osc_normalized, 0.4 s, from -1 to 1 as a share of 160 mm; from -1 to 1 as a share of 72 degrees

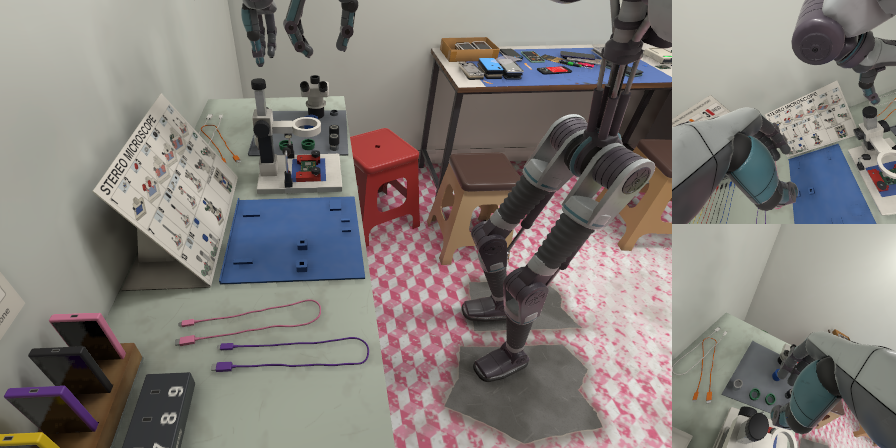R 748 -313 1142, 1 -1 -100, -39 -92 1, 43, tips 21 26 153, 34 90 154, 9 89 154. L 665 -20 1244, 0 -1 -100, -100 -1 0, 47, tips 21 -24 153, 34 -92 155, 9 -92 154. Base. Camera 859 746 1478, -20 -73 -65, -96 28 -1

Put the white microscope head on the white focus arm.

[-0.001, -0.001, -0.003, -0.003, 0.000, 0.001, 0.27, 0.000, 0.000, 0.000, 0.000, 0.000, 0.000, 0.000, 0.000, 0.000, 0.000, 0.000, 0.000, 0.000, 0.000, 0.000, 0.21, 0.000, 0.000, 0.000, 0.000, 0.000, 0.000, 0.000, 0.000, 0.000, -0.329, -0.195, -0.145]
